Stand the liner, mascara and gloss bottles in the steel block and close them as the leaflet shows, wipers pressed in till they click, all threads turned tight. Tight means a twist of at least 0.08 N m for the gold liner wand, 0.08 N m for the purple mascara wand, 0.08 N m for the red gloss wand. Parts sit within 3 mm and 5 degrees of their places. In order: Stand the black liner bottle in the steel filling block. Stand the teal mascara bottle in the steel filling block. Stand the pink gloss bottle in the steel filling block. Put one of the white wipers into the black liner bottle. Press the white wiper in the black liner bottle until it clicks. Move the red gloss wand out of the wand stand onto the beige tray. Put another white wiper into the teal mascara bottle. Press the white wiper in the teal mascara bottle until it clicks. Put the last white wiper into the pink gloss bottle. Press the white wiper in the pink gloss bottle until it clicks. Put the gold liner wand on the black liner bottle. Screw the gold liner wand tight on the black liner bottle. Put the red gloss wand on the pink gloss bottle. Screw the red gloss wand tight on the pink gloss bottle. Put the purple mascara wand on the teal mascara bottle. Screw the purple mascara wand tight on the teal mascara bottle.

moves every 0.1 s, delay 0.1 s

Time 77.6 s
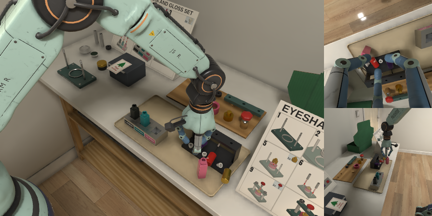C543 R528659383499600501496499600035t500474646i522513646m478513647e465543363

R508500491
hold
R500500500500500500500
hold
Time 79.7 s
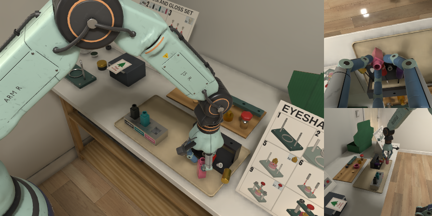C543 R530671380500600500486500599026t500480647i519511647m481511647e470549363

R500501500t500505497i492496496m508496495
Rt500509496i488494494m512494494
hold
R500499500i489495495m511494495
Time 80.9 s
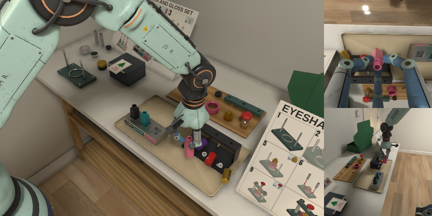C543 R516659396500600499459501591024t500481646i518510646m483510646e458539369

R460491544500477500500
R460492544501478500500
R464498539501480501500
R470504533500484501500
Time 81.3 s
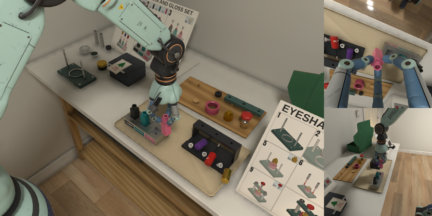C543 R499656414501600500432501573024t500481646i518510646m483510646e448536375

R483509519500491501500
R494510506
R499507500
hold
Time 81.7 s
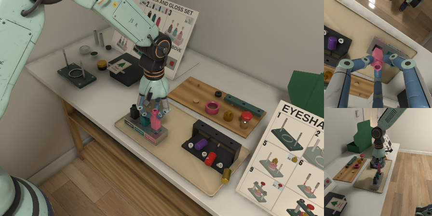C543 R495660419500600499426501567024t500481646i518510646m483510646e448537379

hold
hold
R502502500499500501500
R502505500498500503500
R502508500
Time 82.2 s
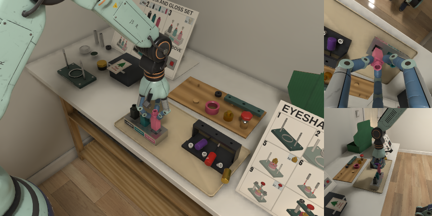C543 R495660419499600499426500567024t500481646i518510646m483510646e449538380

R501510500499500501500
R500512500t500507497i489495495m512495495
R500513501
R500514500
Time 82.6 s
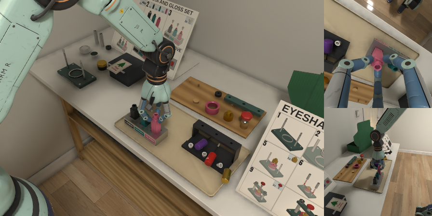C543 R495665419497600497426500567024t500481646i518510646m483510646e452542382

R500513500
R500509500
R500505500
R500502500
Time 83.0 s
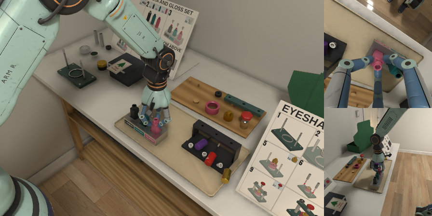C543 R495670419497600497426500567024t500481646i518510646m483510646e453544383

hold
hold
R500500500
hold
Ri488496495
hold
R500500500
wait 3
Rt500504498i492497496m508496496
R500501500t500501499i497499499m503499499
Rt500499500i501501500m499501500
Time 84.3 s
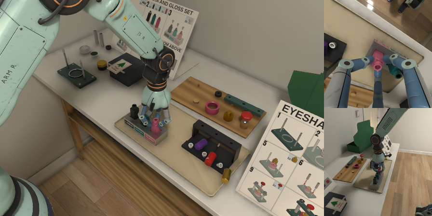C543 R495670419497600497426500567025t500480646i518510646m482510647e453544383

R500501500t500497500i503502500m497502500
Rt500496500i503502500m496502500
hold
Rt500498500
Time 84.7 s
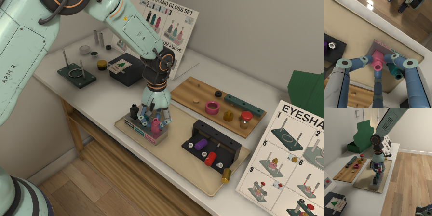C543 R495670419497600497426500567033t500476646i522512646m478512647e453544383

Rt500498500m499501500
Rt500498501
R500498500
R500493500i501500500
R501482499
R507477495500498500500
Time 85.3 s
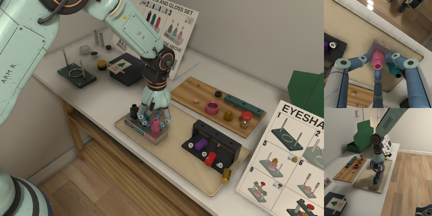C543 R495668419497600497426500567035t500474647i522513646m478513647e452542382

R524486484501492500500
R539499474502487499500
R547507469502486499500
R544510469501486499500
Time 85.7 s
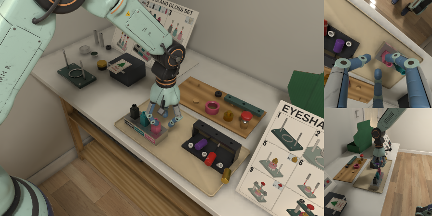C543 R507663411498600499417499556036t500474647i523513646m478513647e458543376

R533509476501489498500
R521505485501493498500
R510502493
R503501498
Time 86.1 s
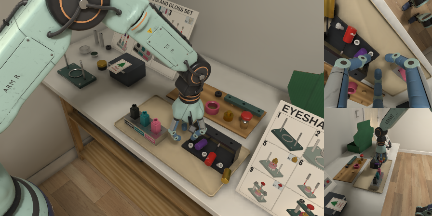C543 R520666402499600501410499544036t500474647i523513646m478513647e463546373

hold
hold
R500505501t500502500i498500500m501499500
R500513501t500504498i495498498m505497498
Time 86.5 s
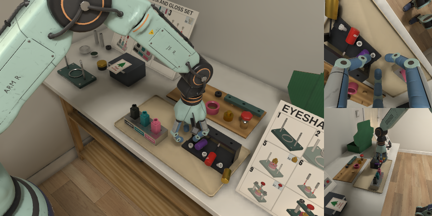C543 R521667402500600500410500544035t500475647i522513646m478513647e464547373

R499521501499500500500t500504500i496498500m504498500
R499527500t500503499i497498499m503498499
R500525500t500501501i499499501m500500501
R500520500t500502499i497498499m503498499
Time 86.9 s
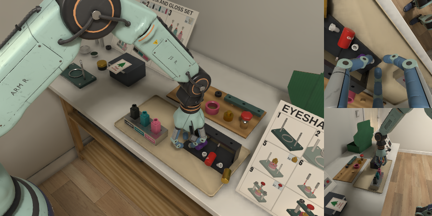C543 R521677402500600500410500544027t500479646i518511646m482511646e467553376

R500513500t500499501i501501501m499500501
R501508500t500500501i501501501m500500501
R502504501t500499501i501501501m499501501
R503501503
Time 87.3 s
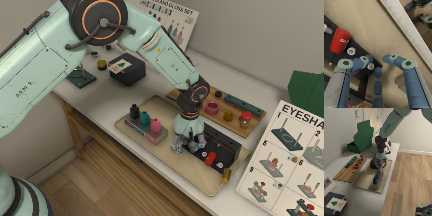C543 R521682402500600500410500544027t500478647i519511647m481511647e469555377

R504500506
R505501507
R505502504
R502502501
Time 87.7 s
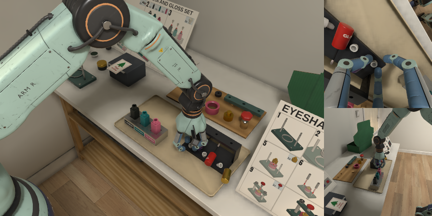C543 R523682405500600500410500544027t500478647i518511647m482511647e470557378

hold
hold
Rt500502500i499499500m501499500
Rt500506500i496497500m505497500
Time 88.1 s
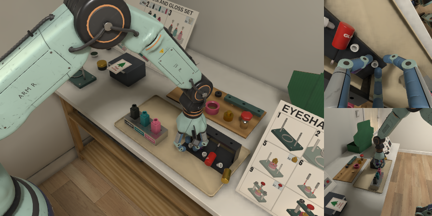C543 R523682405500600500410500544026t500479647i518511647m482511647e470557378

Ri496497500
Rt500506500i495497500m505497500
Rt500502499i498499499m502499499
Rt500504498i496498498m504497497
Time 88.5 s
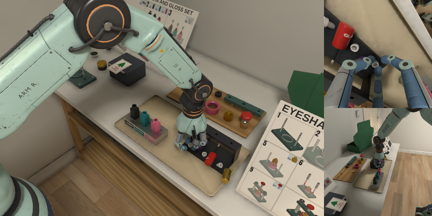C543 R523682405500600500410500544016t500484647i514508647m486509647e470557378

Rt500503498
R500499500t500504499i497498499m505496498
R500496500m504496499
R500490500m503496499
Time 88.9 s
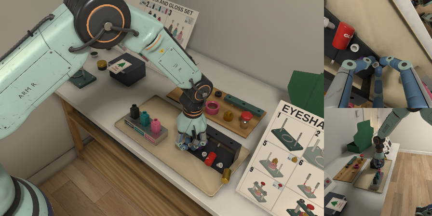C543 R523681405500600500410500544012t500485647i510506645m488509646e470557377

R500483500t500504498
R497474502500498500500
R493467505500495500500
R489467507500492500500
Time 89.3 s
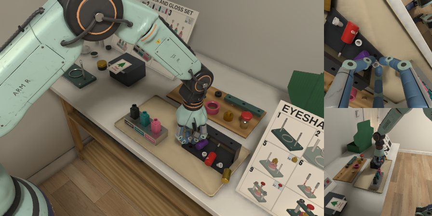C543 R522671406500600500409500541012t500485647i510505645m487509647e465550376

R487473509500491500500
R485477510500490501500
R483480511500488501500m503494498
R475482516500483500500
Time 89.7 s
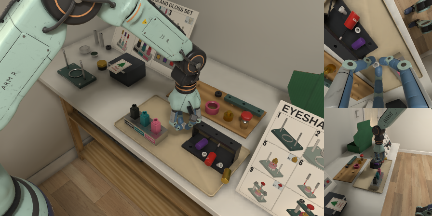C543 R515660410500600500403500526012t500485647i510505645m487509647e458543375

R464484523500477500500
R457489528500472501500
R453494529500470501500
R452498530500470501500
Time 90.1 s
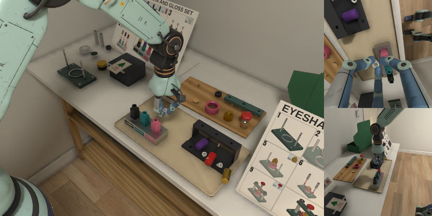C543 R497655421500600500401500486012t500485647i510505645m487508647e447536378

R453500529500471501500
R459504526500474501500
R466510522500479501500
R477513515500486501500
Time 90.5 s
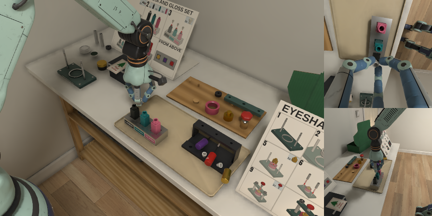C543 R479657433500600499414500449012t500485647i510505645m487508647e440535383

R490511506500494500500
R498507501
R500503499501500501500
hold
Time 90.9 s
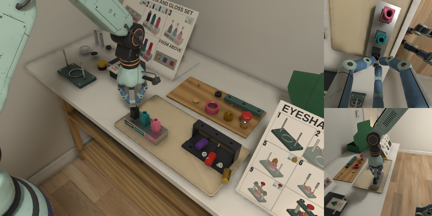C543 R476660434500600499417499444012t500485647i510505645m487508647e440537385

hold
R500501501499500500500
R501503502496500501500
R502505502493500503500
